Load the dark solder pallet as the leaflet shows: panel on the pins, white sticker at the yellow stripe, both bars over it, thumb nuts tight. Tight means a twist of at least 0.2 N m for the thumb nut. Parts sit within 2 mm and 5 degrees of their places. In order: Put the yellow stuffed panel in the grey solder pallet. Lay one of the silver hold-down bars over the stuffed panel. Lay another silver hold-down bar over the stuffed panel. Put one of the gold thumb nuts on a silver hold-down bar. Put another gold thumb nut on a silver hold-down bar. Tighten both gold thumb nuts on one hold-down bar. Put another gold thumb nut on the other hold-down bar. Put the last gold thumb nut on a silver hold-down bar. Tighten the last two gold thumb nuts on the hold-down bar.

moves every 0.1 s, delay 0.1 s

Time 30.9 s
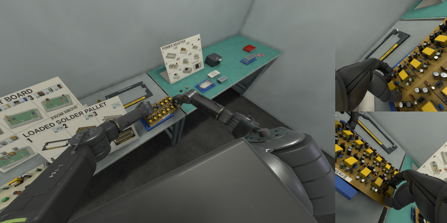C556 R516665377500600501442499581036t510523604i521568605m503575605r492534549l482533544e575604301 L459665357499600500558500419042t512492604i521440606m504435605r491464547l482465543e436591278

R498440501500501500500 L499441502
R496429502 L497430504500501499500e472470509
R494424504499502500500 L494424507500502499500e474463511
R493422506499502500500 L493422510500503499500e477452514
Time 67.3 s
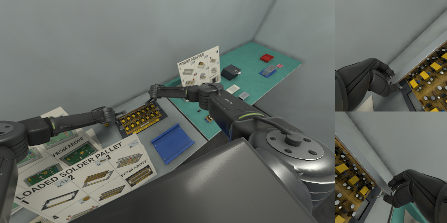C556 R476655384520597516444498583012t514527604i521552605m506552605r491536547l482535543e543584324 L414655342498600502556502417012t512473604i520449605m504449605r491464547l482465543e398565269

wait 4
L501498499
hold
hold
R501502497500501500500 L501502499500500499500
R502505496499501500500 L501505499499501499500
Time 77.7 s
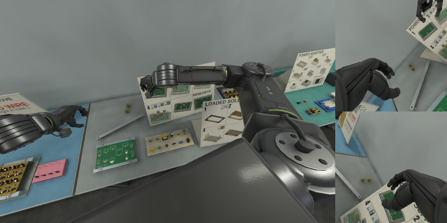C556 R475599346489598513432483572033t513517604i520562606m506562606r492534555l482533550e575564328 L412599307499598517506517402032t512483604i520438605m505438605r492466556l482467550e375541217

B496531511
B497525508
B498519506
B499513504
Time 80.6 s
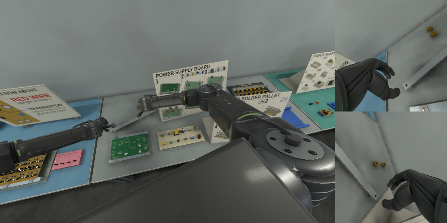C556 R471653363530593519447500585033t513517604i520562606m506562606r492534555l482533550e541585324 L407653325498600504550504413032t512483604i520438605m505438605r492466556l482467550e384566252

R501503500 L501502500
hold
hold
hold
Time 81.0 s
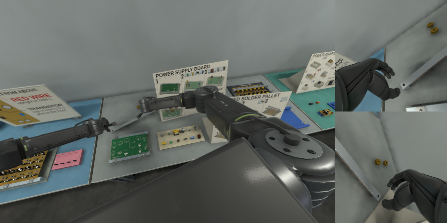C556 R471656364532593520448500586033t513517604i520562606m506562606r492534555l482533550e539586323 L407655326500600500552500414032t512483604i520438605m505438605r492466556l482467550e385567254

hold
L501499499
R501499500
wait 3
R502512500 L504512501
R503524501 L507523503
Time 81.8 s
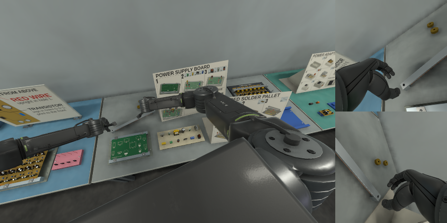C556 R471656364532593520448500586033t513517604i520562606m506562606r492534555l482533550e539586323 L407655326500600501552500414032t512483604i520438605m505438605r492466556l482467550e385567253

R504531501 L508530504
R505530502 L506529503e515519512
R506526502 L504526501
R507522502 L502522500
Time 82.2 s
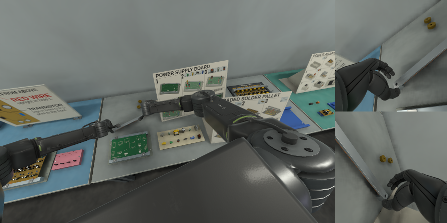C556 R471664365532593519448500586033t513517604i520562606m506562606r492534555l482533550e537590320 L409664327500600500552500414032t512483604i520438605m505438605r492466556l482467550e389573256

R506514502 L502515499
L501508499
hold
Rt500503500i499496500m500497500 Lt500498500i500502500m500502500
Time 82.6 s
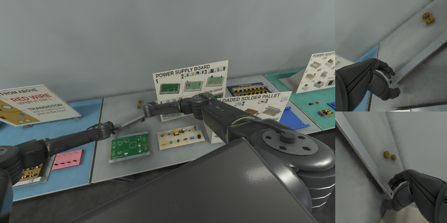C556 R473669366532593519448500586033t513517604i520562606m506562606r492534555l482533550e536592319 L409669327500600500552500414032t512483604i520438605m505438605r492466556l482467550e391576257

Rt500505500i499494500m500494500 Lt500496500i500504500m500504500
Ri500494500 Li500504500m500504500
Rt500504500i500494500m500494500 Lt500497500i500504500m500504500
Rt500504500i500494500m500494500 Lt500497500i500504500m500504500
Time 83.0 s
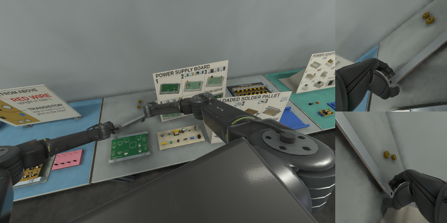C556 R473669366532593520448500586022t513521604i520556606m506557606r492534555l482533550e536593319 L409669327500600500552500414025t513480604i520442605m505442605r492466556l482467550e391576257

Rt500504500i500494500m500494500 Li500504500m500504500
Rt500504500i500493500m500494500 Lt500497500i500504500m500504500
Rt500501499i500498499m500498499 Li500504500m500504500
Rt501512496i499494497m499495497r500500499l500500499 Lt500497500i500505500m500504500
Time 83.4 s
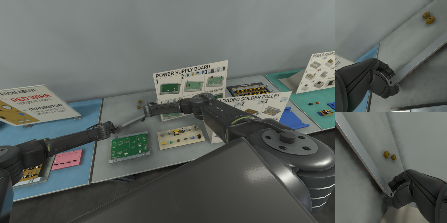C556 R473669366532593520448500586015t513523605i520551606m506551606r492534555l482533550e536592319 L409669327500600501552500414018t513477604i520446605m505446605r492466556l482467550e391576257

Rt502524491i498490495m499491494r500500497l501500498 Lt500499500i500505500m500505500
Rt503530487i497486494m499487493 Lt500495499i500502499m500502499
Rl501501498 Lt502484495i499506497m500506497r500500498l500500499
Rt503528488r500500498l501500498 Lt503473489i498511495m499510494l500500498
Rr500500498 Lt503473489i497513495m499512494r500500497
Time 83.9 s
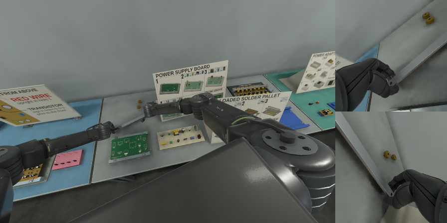C556 R473669366532593520448500586012t513525604i519550605m506550605r492534552l483533548e536593319 L409669327500600500552500414013t513475604i520449605m505449605r492466555l482467549e391576257

Rr500500498l500500498 Lt503473489i497514495m499513494l501500498
Lr500500498l501500498
Rr500500498l500500498 Lr500500498
Lm501514493r500500498l500500498
hold
Rr500501498l500501499 Li498514494r500500498l500500498
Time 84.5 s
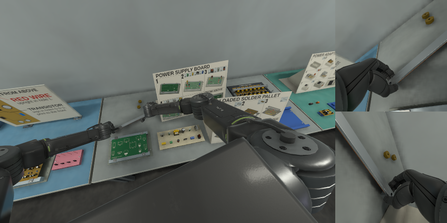C556 R473669366532593520448500586012t513525604i519550605m506550605r492534549l482533545e536593319 L410669327500600501551500414012t512474604i519450605m504449605r492466551l483467546e391576257

hold
R501496499 L500496499
R501481499e504490508 L500481499r500499498l500499499
R499463500e509482513 L500463498
R494446500500498500500e510474517 L496446496500498500500
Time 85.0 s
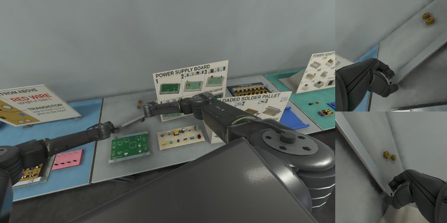C556 R473668366532593520448500586012t513525604i519550605m506550605r492535548l482534544e537592319 L410668327500600501552500414012t512474604i519450605m507449605r492466549l482467544e391576257

R487436501500497500500e506471517 L492436492499496500500
R479431500500495500500e499469516 L486431489499494500500
R473430500500494500500e491469514 L481430487499494500500t504473488r499499499l500499500
R469429499500494500500e486469512 L478431486500494500500
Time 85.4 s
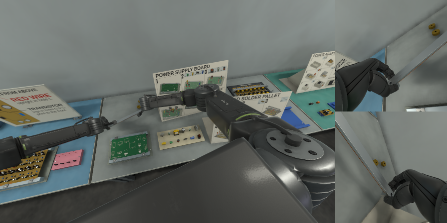C556 R470651366531593521446499584012t513525604i519550605m506550605r492535548l482534544e539584324 L407650326500600501554501416012t512474604i519450605m507449605r492466548l482466543e384565253

R467429499500494500500e482467510 L476431486500494500500
R468429498500494500500e480457511 L478430485500494500500
R472429496500494500500e480445512 L481429484500494500500
R480429492500493500500e486435512 L490429480499494500500
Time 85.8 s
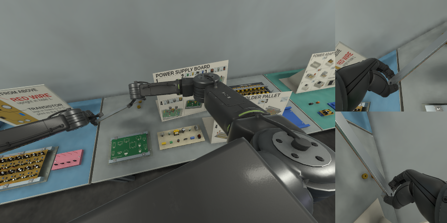C556 R460630366530593523441499581012t513525604i519550605m506550605r492535548l482534544e535573328 L400629322500600501560501420012t512474604i519450605m507449605r491465547l482465543e378553244

R491430488500493500500e494428510 L501431475499494500500
R509438482500494500500e510429507 L519438470499494500500e495472479
R526448478500494500500e524431504 L535448466499494500500e501467491
R541464475499495500500e536440501 L550463464500494500500e508460506
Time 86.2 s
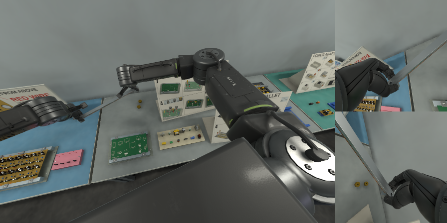C556 R455608364528593526435499576012t512525604i519550605m506550605r492535548l482534544e533553332 L399608315500600501565501424012t512474604i519450605m507449605r491465547l482465543e375543234

R550477475499495500500e544454498 L559476464499494500500e515456521
R551488477499496499500e545472497 L558487467499494501500t505473488i498513495r500499500e518458529
R545495480499496499500e541485497 L551494472e522462532
R531498486 L534497481499497500500e518473524
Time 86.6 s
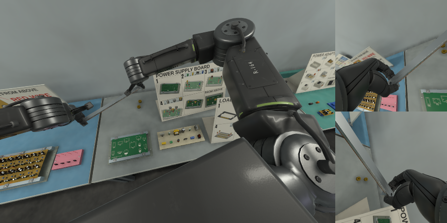C556 R467599357526592528431498572012t512525604i519550605m506550605r492535548l482534544e545537332 L414599305500600502569501428012t512474604i519450605m507449605r491465547l482465543e378531238

L519499489499498500500
hold
hold
hold
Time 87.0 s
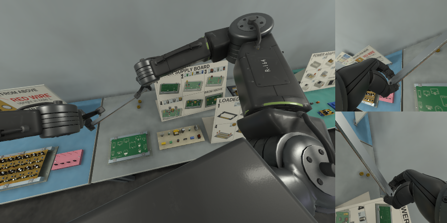C556 R474599354526593528429499570012t513525604i519550605m506550605r492535548l482534544e552535331 L422599301499600501571501430012t513474604i519450605m507449605r491464547l482465543e382525244

hold
L501499498
B501497498
B502490494
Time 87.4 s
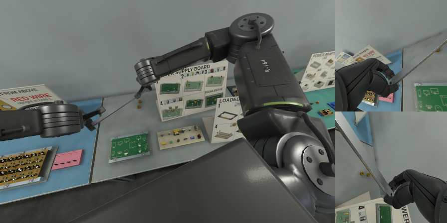C556 R475599353526592528429499570012t513525604i519550605m506550605r492535548l482534544e553535331 L423599300500600501571501430012t513474604i519450605m507449605r491464547l482465543e383524244

B504483490
B505475486
B507469482
B508462478
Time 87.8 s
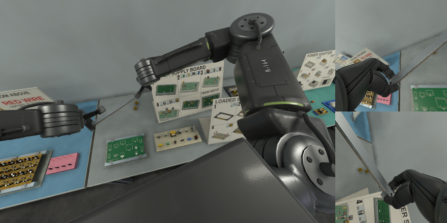C556 R475599354526592528429499570012t513525604i519550605m506550605r492535548l482534544e554535332 L423599301500600501571501430012t513474604i519450605m507449605r491464547l482465543e384524245

B509456474
B510449471
B511444468
B512440465
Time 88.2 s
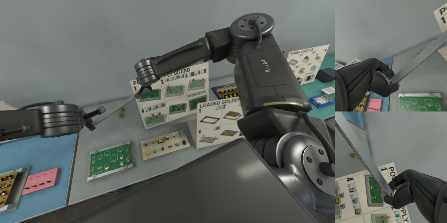C556 R475599354526592528429499570012t513525604i519550605m506550605r492535548l482534544e553535331 L423599300500600501571501430012t513474604i519450605m507449605r491464547l482465543e383524244

B513436462
B514432460
B514429459
B514427458
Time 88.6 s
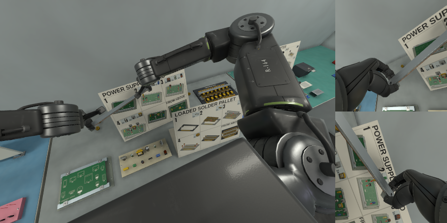C556 R475599353526592528429499570012t513525604i519550605m506550605r492535548l482534544e558535333 L423599300500600501571501430012t513474604i519450605m507449605r491464547l482465543e386524248

B514425457
B514425456
B514425456
R502499499 B514426457
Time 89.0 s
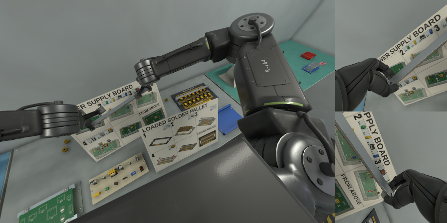C556 R475599353526593527429499570012t513525604i519550605m506550605r492535548l482534544e553535331 L423599300500600500571501430012t513474604i519450605m507449605r491464547l482465543e383524244

B514428458
B513430459
R501499498500500500500 B513433461
Lt506473488i499513495m497515493 B513437463
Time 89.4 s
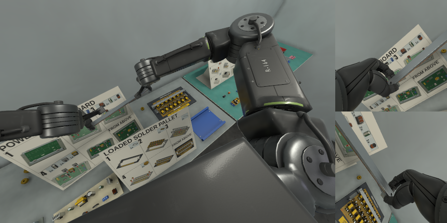C556 R475599353526593527429499570012t513525604i519550605m506550605r492535548l482534544e557535332 L423599300500600500571501430012t513474604i519450605m507449605r491464547l482465543e385524247

B512441466
R499499499 Li498512495m499514493 B511446469
Li497511496m502511495 B510452472
B508458475
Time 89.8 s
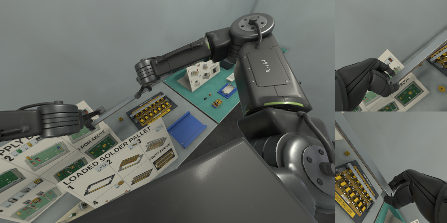C556 R475599353526593527429499570012t513525604i519550605m506550605r492535548l482534544e552535330 L423599300499600500571501430012t513474604i521450605m503449605r491464547l482465543e382524243

Lt504473488i498512495m500513494 B507464479
B506471483
Rm499488495r500501499l500501499 B505478487
Lt504474488m499514493 B503485491
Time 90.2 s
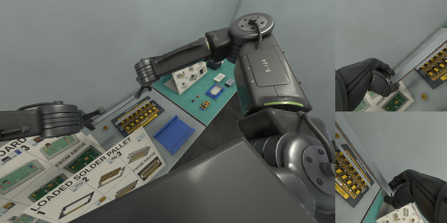C556 R474599353526593527429499570012t513525604i519550605m506550605r492535548l482534544e552535330 L422598300499600500571501430012t514474604i522450605m505449605r491464547l482465543e381524243

B502493496
hold
hold
hold
